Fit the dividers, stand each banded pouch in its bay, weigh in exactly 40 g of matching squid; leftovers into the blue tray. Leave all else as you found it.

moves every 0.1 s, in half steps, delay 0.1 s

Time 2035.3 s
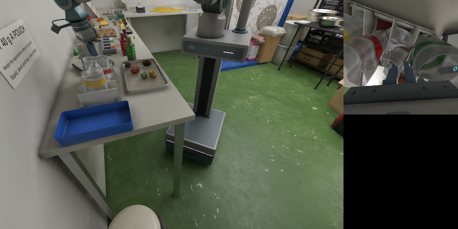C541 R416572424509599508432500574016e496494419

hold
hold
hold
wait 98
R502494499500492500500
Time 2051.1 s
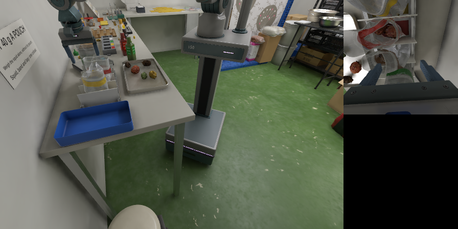C541 R408570417495599514406500465092e496491421

hold
hold
hold
hold
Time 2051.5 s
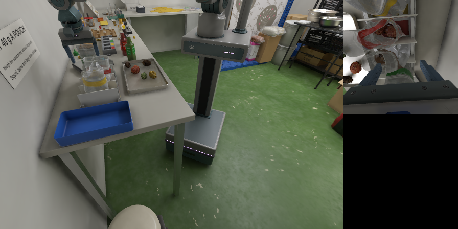C541 R408570417495599514406500465092e496491421

hold
hold
hold
hold
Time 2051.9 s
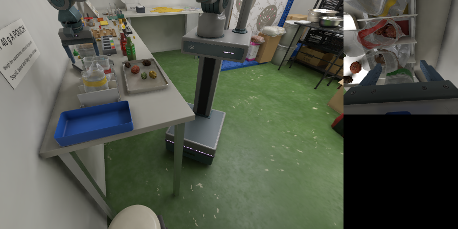C541 R408570417495599514406500465092e496491421

hold
hold
hold
hold
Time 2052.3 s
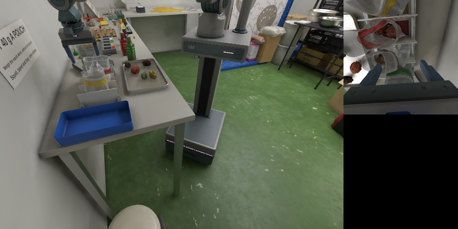C541 R408570417495599514406500465092e496491421

hold
hold
hold
hold
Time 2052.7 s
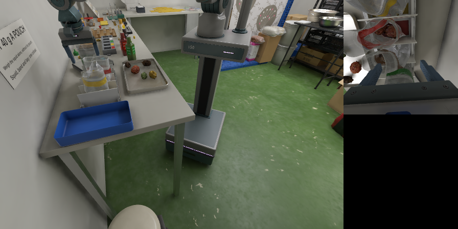C541 R408570417495599514406500465092e496491421

hold
hold
hold
hold
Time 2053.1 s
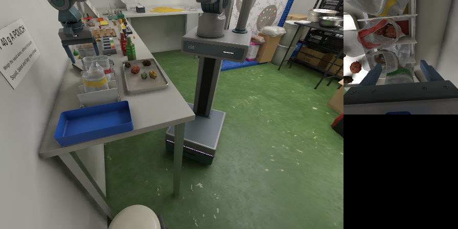C541 R408570417495599514406500465092e496491421

hold
hold
hold
hold
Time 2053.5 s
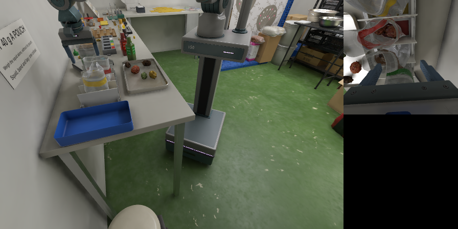C541 R408570417495599514406500465092e496491421

hold
hold
hold
hold
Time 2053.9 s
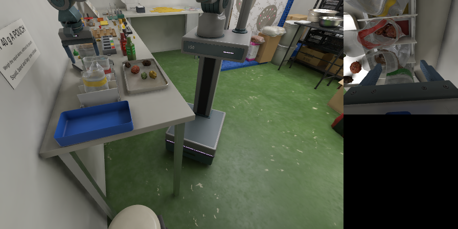C541 R408570417495599514406500465092e496491421

hold
hold
hold
hold
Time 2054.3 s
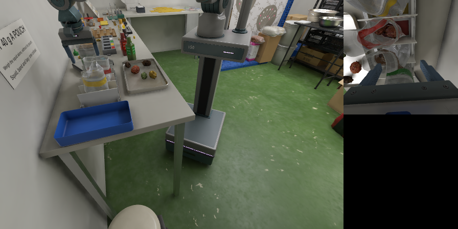C541 R408570417495599514406500465092e496491421

hold
hold
hold
hold
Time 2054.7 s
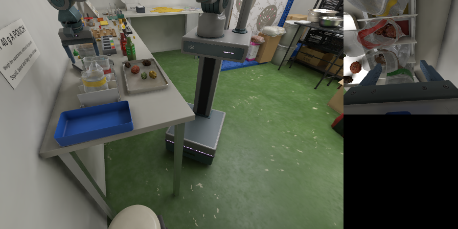C541 R408570417495599514406500465092e496491421

hold
hold
hold
hold
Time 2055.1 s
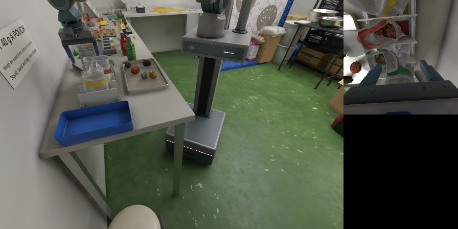C541 R408570417495599514406500465092e496491421

hold
hold
hold
hold
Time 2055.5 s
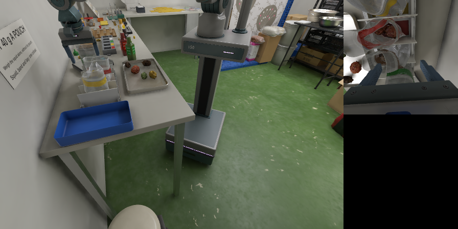C541 R408570417495599514406500465092e496491421

hold
hold
hold
hold
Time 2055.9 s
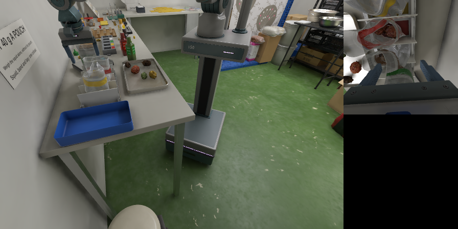C541 R408570417495599514406500465092e496491421

hold
hold
hold
hold
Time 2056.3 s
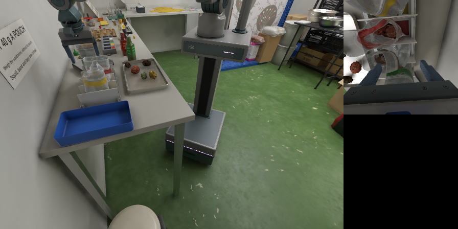C541 R408570417495599514406500465092e496491421

hold
hold
hold
R501502502
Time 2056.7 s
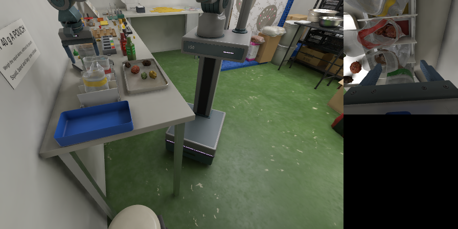C541 R408570417495599514406500465092e496491421

R500518504504500500500
R501538506507500501500
R501550506508500503500e504536483
R501548506508500503500
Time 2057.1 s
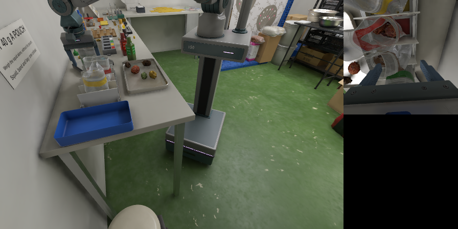C541 R408575418494598518406501465092e495493420

R498538505506500504500
R497528503
R494522501
R492516497
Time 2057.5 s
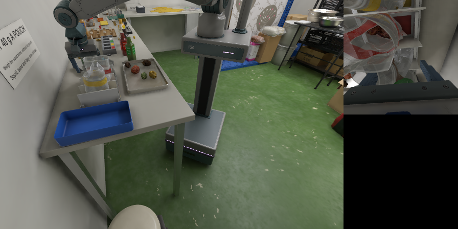C541 R408582419492597521406500465092e496499418

R489512496
R487510495
R487508495
R486508493
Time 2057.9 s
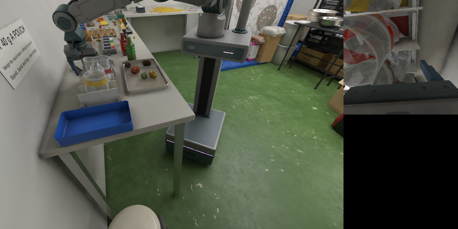C541 R405585418492597521406500465092e493502419

R486508493
R487508495
R490506498
hold
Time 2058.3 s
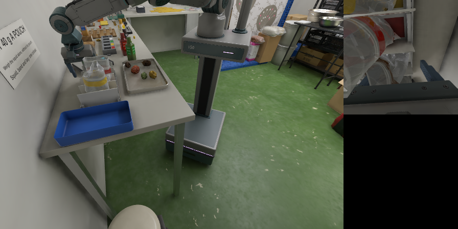C541 R403587417492597521406500465092e491506420

R500500500
hold
hold
hold
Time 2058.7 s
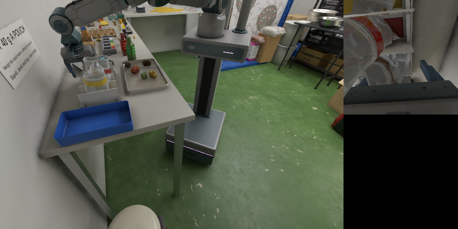C541 R402587417492597521406500465092e490506421

hold
hold
hold
hold
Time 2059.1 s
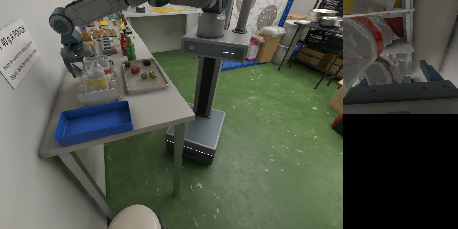C541 R402587417492597521406500465092e490506421

hold
hold
hold
hold
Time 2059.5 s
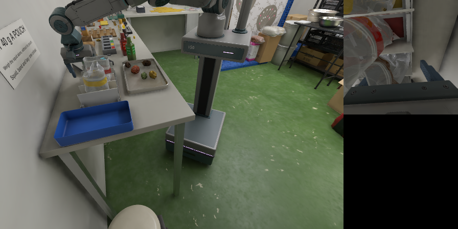C541 R402587417492597521406500465092e490506421

hold
hold
hold
hold
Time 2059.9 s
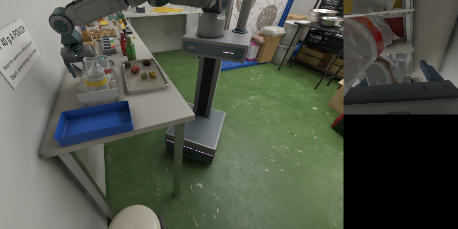C541 R402587417492597521406500465092e490506421

hold
hold
hold
hold
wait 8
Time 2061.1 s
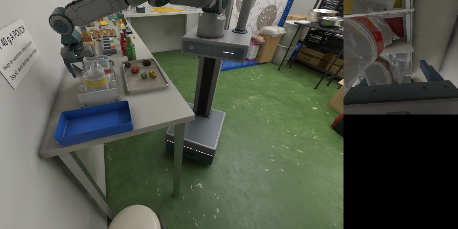C541 R402587417492597521406500465092e490506421

hold
hold
hold
hold
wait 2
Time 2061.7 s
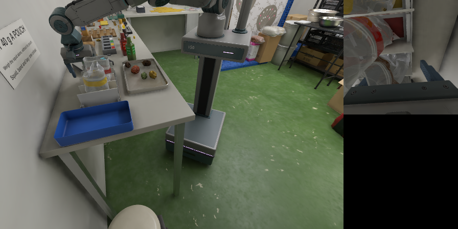C541 R402587417492597521406500465092e490506421

hold
hold
hold
hold
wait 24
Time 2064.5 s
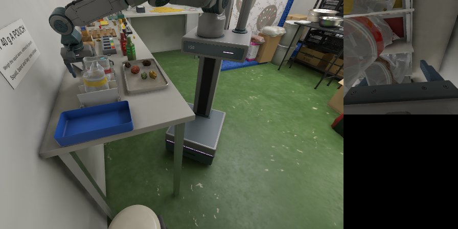C541 R402587417492597521406500465092e490506421

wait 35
R511500504
R524498509
R530494509
R526486508
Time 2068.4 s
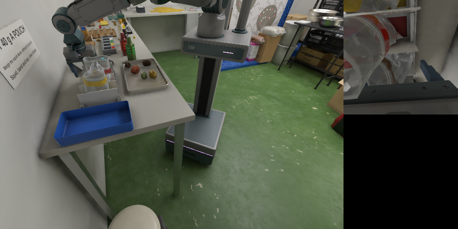C541 R405587418492598521406500465092e492504419

R512474503502500499500
R497460499
R484464494
R474474490
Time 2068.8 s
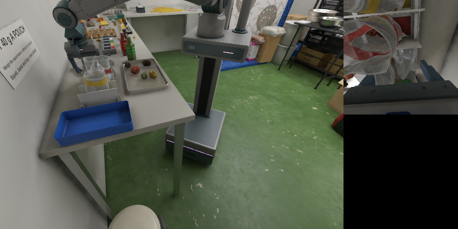C541 R407581418492597521406500465092e495499418

R466488487
R466494487
R479500492
R492500497
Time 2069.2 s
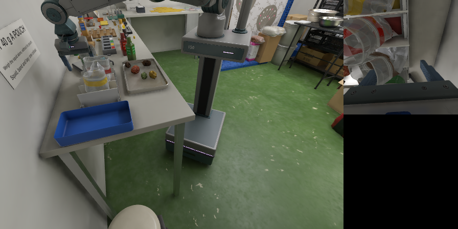C541 R401578416492597522406500465092e490503422

hold
hold
hold
hold
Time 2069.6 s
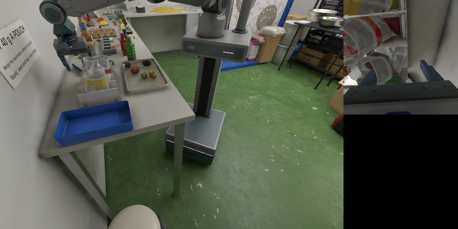C541 R400578416492597521406500465092e489504423

hold
hold
hold
hold
